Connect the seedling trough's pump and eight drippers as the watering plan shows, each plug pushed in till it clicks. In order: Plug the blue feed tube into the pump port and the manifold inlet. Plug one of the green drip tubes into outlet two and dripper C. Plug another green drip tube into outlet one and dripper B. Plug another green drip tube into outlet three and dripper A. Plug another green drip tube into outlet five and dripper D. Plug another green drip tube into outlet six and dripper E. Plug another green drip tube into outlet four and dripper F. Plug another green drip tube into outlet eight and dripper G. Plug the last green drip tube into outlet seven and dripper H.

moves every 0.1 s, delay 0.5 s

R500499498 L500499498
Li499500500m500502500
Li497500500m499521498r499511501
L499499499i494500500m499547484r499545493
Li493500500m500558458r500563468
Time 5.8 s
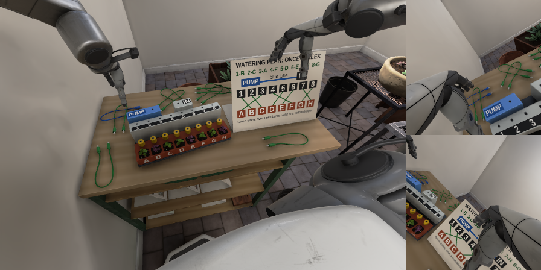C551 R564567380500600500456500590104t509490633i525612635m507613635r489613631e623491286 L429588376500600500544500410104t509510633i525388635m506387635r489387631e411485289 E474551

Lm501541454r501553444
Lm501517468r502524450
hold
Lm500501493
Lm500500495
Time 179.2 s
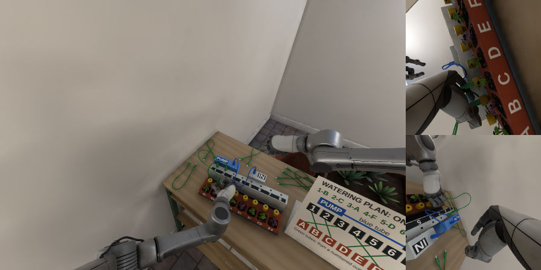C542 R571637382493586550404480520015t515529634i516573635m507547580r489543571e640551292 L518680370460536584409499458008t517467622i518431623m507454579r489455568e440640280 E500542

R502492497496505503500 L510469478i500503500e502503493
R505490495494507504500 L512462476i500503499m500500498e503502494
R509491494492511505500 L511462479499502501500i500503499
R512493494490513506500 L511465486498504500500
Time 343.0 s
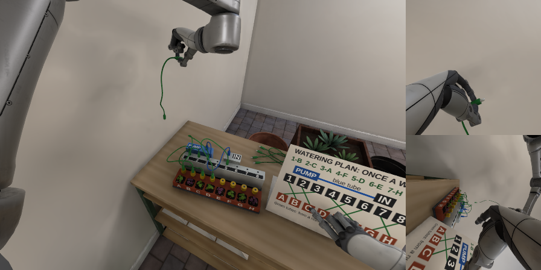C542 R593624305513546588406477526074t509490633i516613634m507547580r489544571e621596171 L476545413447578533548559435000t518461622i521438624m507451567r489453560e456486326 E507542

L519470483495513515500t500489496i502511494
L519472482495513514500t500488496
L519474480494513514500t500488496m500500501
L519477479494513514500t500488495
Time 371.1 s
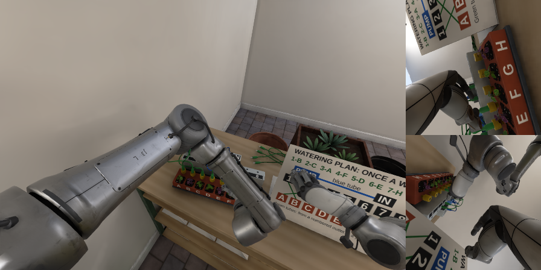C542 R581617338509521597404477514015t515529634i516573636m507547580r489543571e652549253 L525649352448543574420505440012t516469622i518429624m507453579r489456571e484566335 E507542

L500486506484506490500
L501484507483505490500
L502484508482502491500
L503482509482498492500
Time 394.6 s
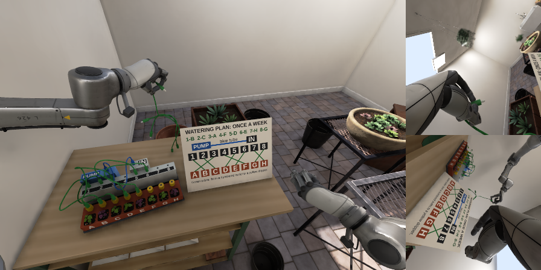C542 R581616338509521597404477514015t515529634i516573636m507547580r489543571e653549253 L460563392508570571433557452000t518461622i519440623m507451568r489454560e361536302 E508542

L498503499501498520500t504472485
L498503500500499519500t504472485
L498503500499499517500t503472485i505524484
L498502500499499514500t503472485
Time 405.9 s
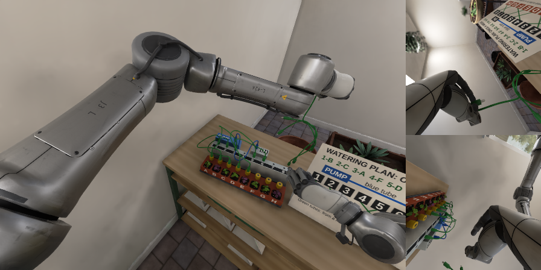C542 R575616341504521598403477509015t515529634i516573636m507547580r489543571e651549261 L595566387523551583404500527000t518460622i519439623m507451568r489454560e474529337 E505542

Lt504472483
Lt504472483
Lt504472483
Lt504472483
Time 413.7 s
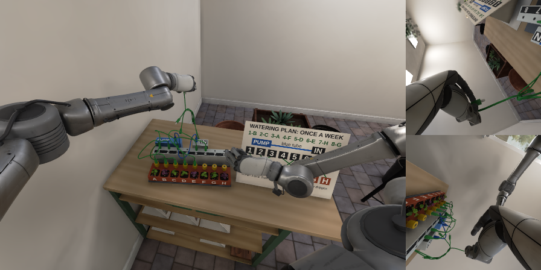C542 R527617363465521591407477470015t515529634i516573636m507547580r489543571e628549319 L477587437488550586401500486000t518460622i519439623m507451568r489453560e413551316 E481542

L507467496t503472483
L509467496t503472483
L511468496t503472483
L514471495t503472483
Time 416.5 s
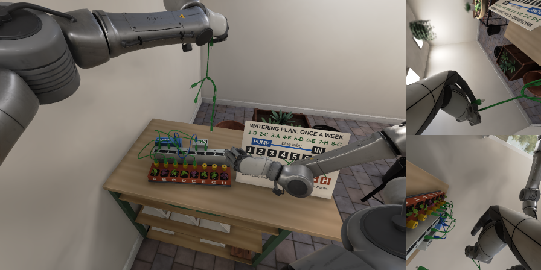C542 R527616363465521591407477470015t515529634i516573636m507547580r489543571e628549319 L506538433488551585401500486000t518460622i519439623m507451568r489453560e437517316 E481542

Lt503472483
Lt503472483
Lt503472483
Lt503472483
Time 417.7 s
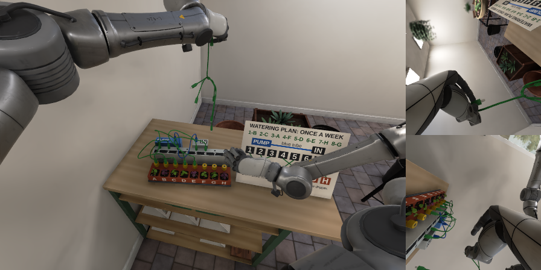C542 R526616362469519593406477473016t515528634i517573636m507547580r489543571e628551320 L506538433488551585401500486000t518460622i519439623m507451568r489453560e436516316 E481542

R485502513497520496500 Lt503472482
R487502516495519495500 L499498497t503472482
R488502519494518495500 Lt503472483
R488502522492517495500e467514518 Lt503472483i505524486
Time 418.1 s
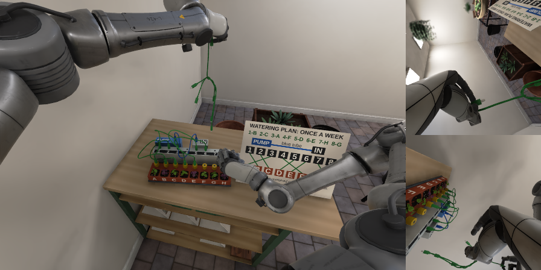C542 R521618363494515599403477497016t515528634i517574636m507547580r489543571e621569324 L506538433488551585401500486000t518460622i519439623m507451568r489453560e437517316 E481542

R489504524489516495500e468508518 Lt503472483
R489506526487514496500e473503516 Lt503472482
R490507527485511497500e478498514 Lt503472482
R490508530483508498500e483492513 Lt503472482
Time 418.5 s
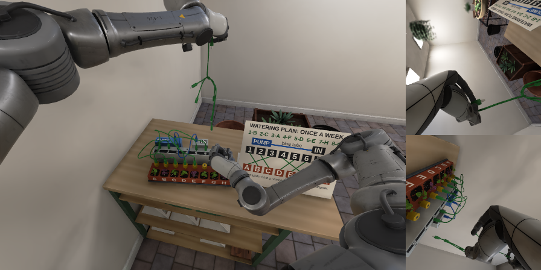C542 R517619369521519596405483524016t515528634i517574636m507547580r489543571e609583331 L506537433488551585401500486000t518460622i519439623m507451568r489453560e437516315 E481542

R491511532481505500500e489488511 Lt503472483
R490512533481501502500e494483510 Lt503472483
R490512535482498504500 Lt503472483
R491511538483494505500 Lt503472482
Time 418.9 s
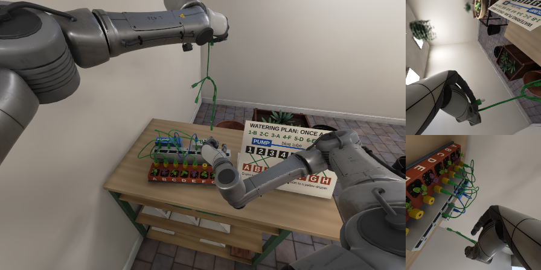C542 R514622379543529585412494547016t515528634i517574636m507547580r489543571e597587338 L507537433488551585401500486000t518460622i519439623m507451568r489453560e437516315 E481542

R493510540485490507500 Lt503472482
R496507543488487509500 Lt503472482
R499504544491486510500 Lt503472482
R503502541494487509500 Lt503472482
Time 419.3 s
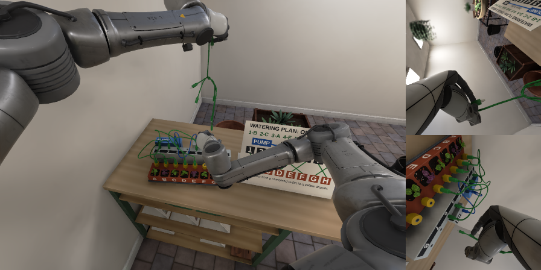C542 R510628391550548572416508553016t515528634i517574636m507547580r489543571e591583342 L507537433488551585401500486000t518460622i519439623m507451568r489453560e437516315 E481542

R505500535497488508500 Lt503472482
R506500528499491507500 Lt503472483
R505501521500494505500 Lt503472483
Lt503472482
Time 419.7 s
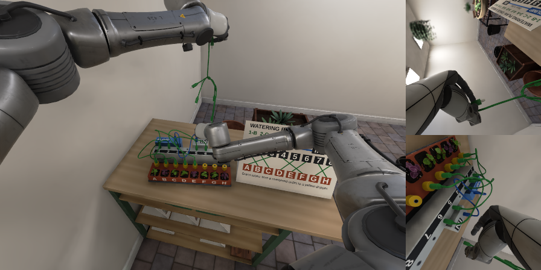C542 R507633407538566565410512541016t515528634i517574636m507547580r489543571e593576344 L507537433488551585401500486000t518460622i519439623m507451568r489453560e437516315 E481542

R500499502 Lt503471482
Lt503472482
Lt503472482
R500501499 Lt503472482
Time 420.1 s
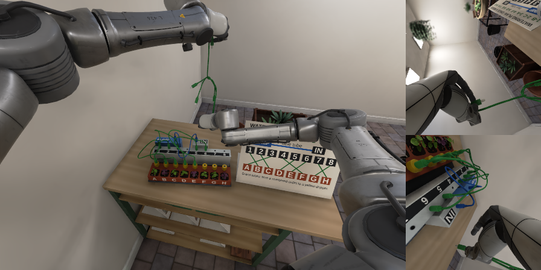C542 R507635423521573565403504526016t515528634i517574636m507547580r489543571e595573343 L507537433488551585401500486000t518460622i519439623m507451568r489453560e437516315 E481542

R501508500 Lt503472482
R501515501 Lt503472482
R502518504501500500500e493512500 Lt503472482
R503516508 Lt503472482
R503511512502500500500 Lt503472482
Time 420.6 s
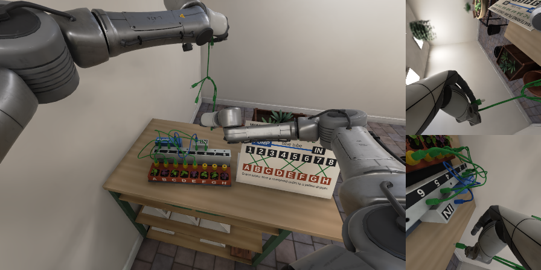C542 R508636426517574565403502523016t515528634i517574636m507547580r489543571e595573343 L507537433488551585401500486000t518460622i519439623m507451568r489453560e437516315 E481542

R503506513 Lt503472482
R503502511 Lt503472482
R502500507 Lt503472482
Lt503472482
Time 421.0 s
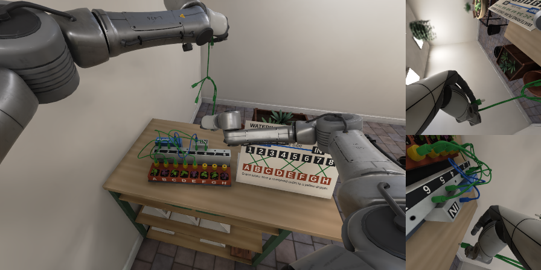C542 R508641427517574566403502523016t515528634i517574636m507547580r489543571e594576343 L507537433488551585401500486000t518460622i519439623m507451568r489453560e437516315 E481542

R500498500 Lt503471482
Lt503471482
Lt503472482
Rt500502500i499497500 Lt503472482
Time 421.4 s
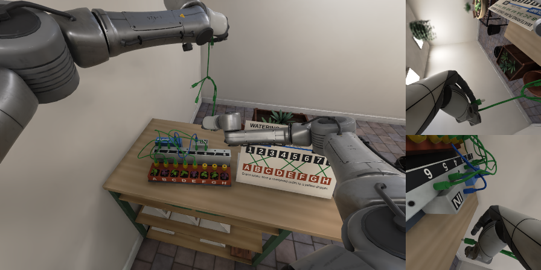C542 R510645432517573567403502523016t515528634i517574636m507547580r489543571e592579343 L507537433488551585401500486000t518460622i519439623m507451568r489453560e437516315 E481542

R499499499t501505500i500494500 Lt503472482
Ri500494500 Lt503471482
Rt501504500i501494500 Lt503471482
Rt501503500i501494500 Lt503472482
Rt501503500i501494500 Lt503472482
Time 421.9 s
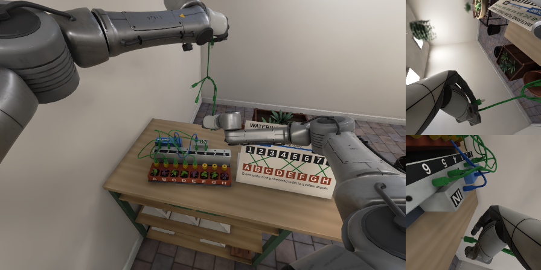C542 R510645433517572567403502523016t515528634i517574636m507547580r489543571e591579344 L507537433488551585401500486000t518460622i519439623m507451568r489453560e437516315 E481542

Rt500503501i500494500 Lt503472482
Rt500504501i500494500 Lt503471482
Rt500502499i500496498 Lt503471482
Rt502519492i504480491m500500498r500500498 Lt503472482
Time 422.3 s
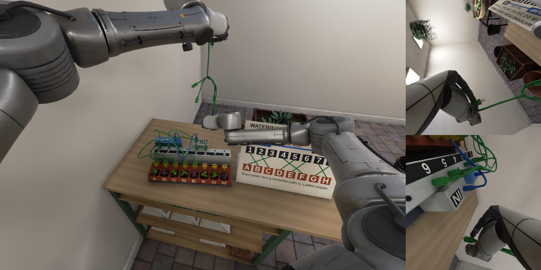C542 R510645434517572567403502523008t516533634i517566636m507547580r489543571e591579344 L507537433488551585401500486000t518460622i519439623m507451568r489453560e437516315 E481542

Rt504535483i507467481m500500496r500500497 Lt502472482
Rt505543477i508461475r500500497 Lt502472482
Rt505541478m500500497r500500497 Lt502471482
Rt505541478m500500497r500500497 Lt502471482
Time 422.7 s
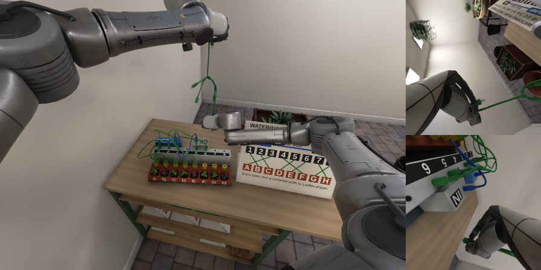C542 R510645434517572567403502523003t516535635i517561637m507547580r489543571e591579344 L507537433488551585401500486000t518460622i519439623m507451568r489453560e437516315 E481542

Rt505540479m500500497r500500497 Lt502471482
Rt505540479i508460475m500500497r500500497 Lt502472482
Rt505540479m500500497r500501497 Lt502472482
Rt505540479m500500497r500501497 Lt502471482
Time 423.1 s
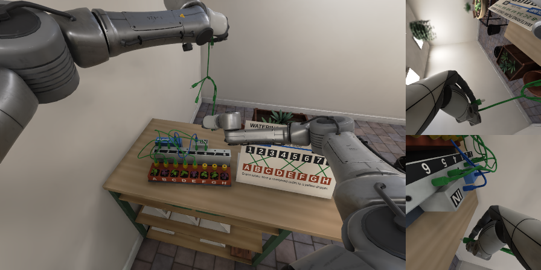C542 R510645434517572567403502523000t516537633i518559635m507547576r489543568e591579344 L507537433488551585401500486000t518460622i519439623m507451568r489453560e437516315 E481542

Rt505540479m500500497r500501497 Lt502471482
Rt505540479m500500497 Lt502471482
Rt505540479m500501498r500501498 Lt502472482
R499499499t505540479m500501498r499502499 L496500497t502472482
R499500502500501501500t505540479 L488501499500499500500t502471482
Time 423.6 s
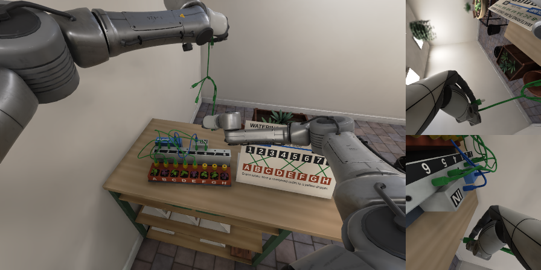C542 R510645434517572567403502523000t517538633i518560635m507547572r489544563e591579344 L507537433488551585401500486000t518460622i519439623m507451568r489453560e437516315 E481542

R498501505499501501500t505540479 L480503501500497500500t502471482
R497502506498500501500t505540479 L476504502500497500500t502471482
R497501506498500500500t505540479 L475505502500497500500t502472482e490504500
R497502505498501501500t505540479 L474505501500497500500t502472482e489503500
R497502505498501501500t505540479 L475504501500496500500t502471482e490504500
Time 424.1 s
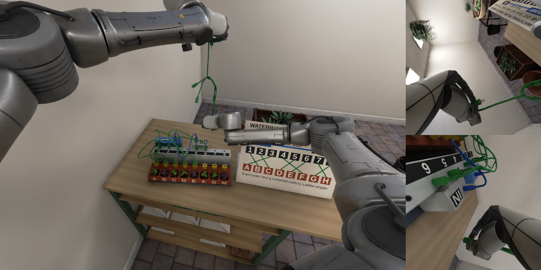C542 R510645434517573567403502523000t517538633i518560635m507548568r489546560e591579344 L506537433488551585401500486000t518460622i519439623m507451568r489453560e437516315 E481542

R497502504497500501500t505540479 L475504501501496500500t502471482e490505500
R498502505t505540479 L476504501500497500500t502471482
R498503504498501500500t505540479 L475504502500497500500t502472482
R497502504498501500500t505540479 L475504502500497500500t502472482
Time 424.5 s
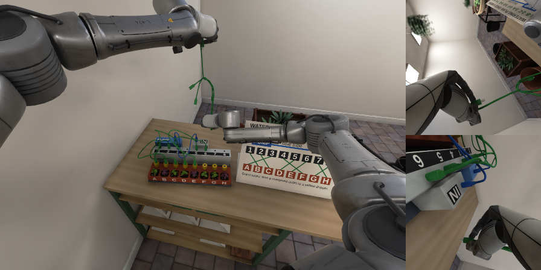C542 R509646437517574565403501524000t517538633i518560635m507548568r488547560e589579345 L496540435484551585402500482000t518460622i519439623m507451568r489453560e432517315 E481542

R496502503497501501500t505540479 L475505501500497500500t502471482
R497503502t505540479 L475505501500496500500t502471482
R498503502498501501500t505540479 L476505501501496500500t502471482
R498503501498501501500t505540479 L476505501501497500500t502472482
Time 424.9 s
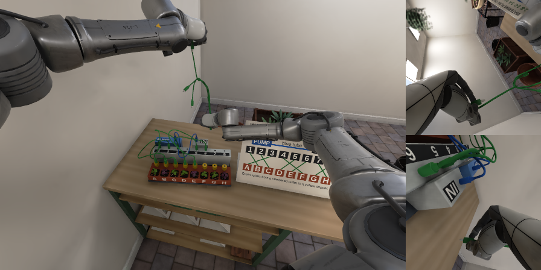C542 R509648439516577562403501525000t517538633i518560635m507548568r488547560e586577347 L486541437480551584403500477000t518460622i519439623m507451568r489453560e426517314 E481542

R497504501497500501500t505540479 L475505501500497500500t502472482
R497504500497500500500t505540479 L475504502500497500500t502471482
R497503501498501500500t505540479 L475504502500496500500t502471482
R497504501498501501500t505540479 L475505501500497500500t502471482
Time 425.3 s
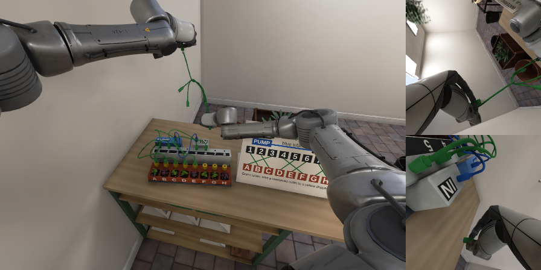C542 R507650441516579559403501526000t517538633i518560635m507548568r488547560e582576348 L476544438476551583404500472000t518460622i519439623m507451568r489453560e421519314 E481542

R497505500498501501500t506541478i509458474 L476505500500497500500t502471482
R498504500498501501500t506541478 L475505501500497500500t502472482
R498505499498500500500t506541478 L475505501500496500500t502472482
R498505500498500500500t505540478 L475505501501496500500t502471482e496504500
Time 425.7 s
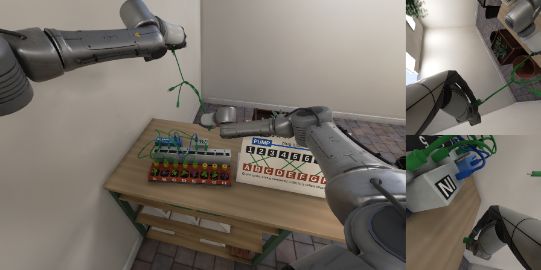C542 R507652442516581556404501526000t517538633i518560635m507548568r488547560e579575350 L466546440473550582405500468000t518460622i519439623m507451568r489453560e416521313 E481542

R497505500497501501500t505540479 L476505501501497500500t502471482e497504501
R497505500497501501500t505540479 L475504501500497500500t502471482
R497506500498501501500t505540479 L475505501500497500500t502472482
R497505499498500501500t505540479i510456473 L475505500500496500500t502472482
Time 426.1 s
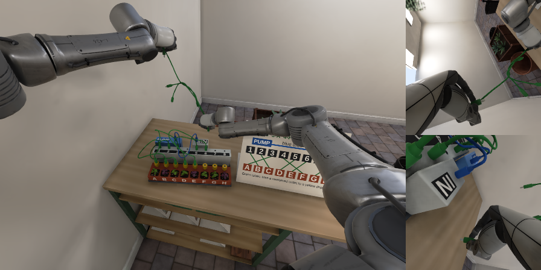C542 R506654443516583553404500528000t517539633i517561636m507548568r488547560e576575350 L456549442469551580407500464000t518460622i519439623m507451568r489453560e412523312 E481542

R498506499498501500500t505540479 L476505500500496500500t502471482
R497505499498501500500t505540479 L476505500500497500500t502471482
R497507498497501501500t505540479 L476505501501497500500t502471482
R498505498t505540478 L475505500501496500500t502472482
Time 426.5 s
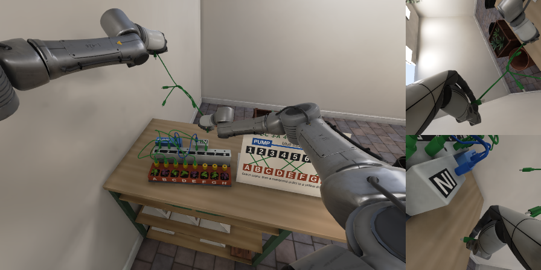C542 R505658444515585550404501528000t517540633i517561636m507548568r488547560e573574352 L446551443465551579408500460000t518460622i519439623m507451568r489453560e409525312 E481542

R498506498498501501500t505540478i510455472 L475505500500496500500t502472482
R498507497497500500500t505540478 L476505500500497500500t502471482
R497505497498500500500t505540478 L480504500500497500500t502471482
R498503497499501500500t505540478 L483503499t502471482
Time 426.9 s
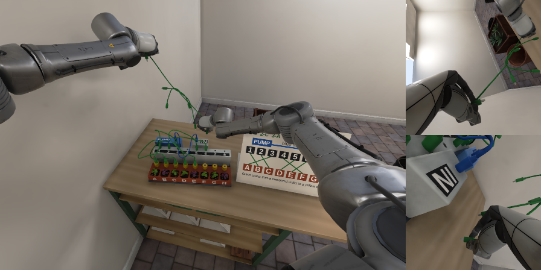C542 R504661444515587547404501529000t517540633i517562636m507548568r488547560e568574353 L436554445462551577410500456000t518460622i519439623m507451568r489453560e406527311 E481542

Rt505540478 L492501497t502472482
Rt505540478 Lt502472482
Rt505540478 Lt502471482
Rt505540478 L500499496t502471482
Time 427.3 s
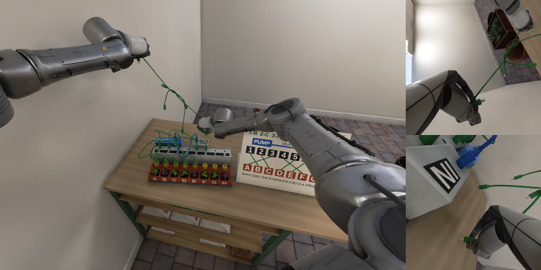C542 R503664445514589544404501529000t517540633i517562636m507548568r488547560e563572354 L426557446458551575412500452000t518460622i519439623m507451568r489453560e404529311 E481542

Rt505540478 Lt502471482
Rt505540478 Lt502471482
Rt505540478 Lt502471482
Rt505540478 Lt502471482
